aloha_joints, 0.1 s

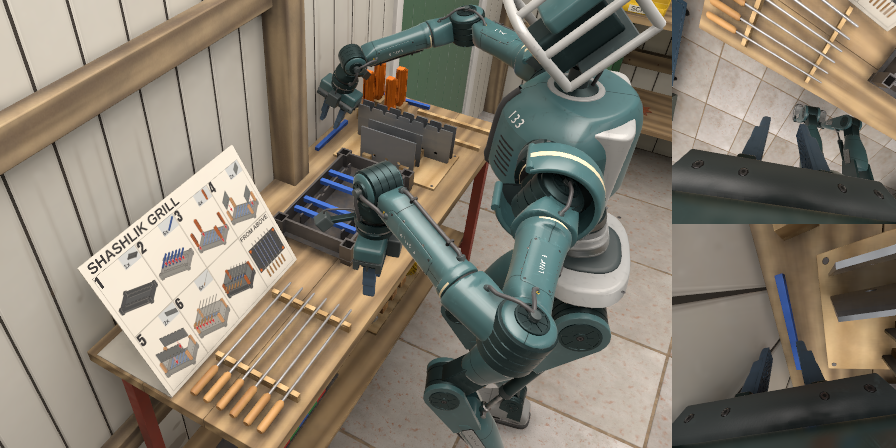R joints 87 49 -101 78 -103 64 -42, 596 -342 65, 30 -8 -95, -92 24 -31, 34. L joints 115 88 -98 128 101 -103 42, 312 362 222, 0 0 -100, 2 -100 0, 37. Torso joints 354. Base. Camera 161 1125 1041, 20 -72 -67, -96 -28 0
[2.001, 1.537, -1.704, 2.229, 1.766, -1.795, 0.732, 0.34, 1.512, 0.852, -1.761, 1.354, -1.797, 1.111, -0.729, 0.31, 0.354, 0.000, 0.000, 0.000]

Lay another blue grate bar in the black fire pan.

[1.997, 1.539, -1.707, 2.230, 1.762, -1.790, 0.730, 0.34, 1.490, 0.833, -1.794, 1.333, -1.799, 1.070, -0.719, 0.18, 0.356, 0.000, 0.000, 0.000]
